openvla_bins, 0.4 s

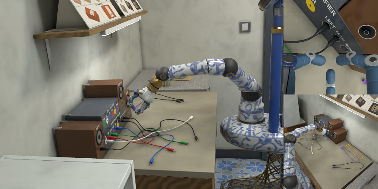R -33 87 1718, -55 75 37, -10 -49 86, 24, tips 0 -20 132, 17 10 133, -18 10 132. Base. Camera 687, -8 -95 -30

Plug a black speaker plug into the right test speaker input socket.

128 128 128 128 128 128 43 128 128 128 128 128 128 128 128 128 130 111 128
